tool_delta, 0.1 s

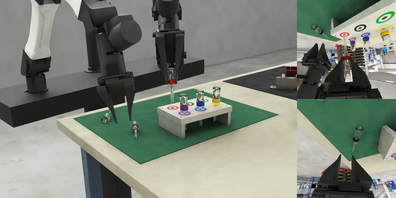R -76 302 819, 14 89 -43, 99 -11 8, 32. L 48 232 890, -2 53 -85, 100 -1 -3, 19. Camera 359, -1 30 95, 100 5 0

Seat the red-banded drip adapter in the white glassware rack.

R496497504502502502500 L504500502500500500496
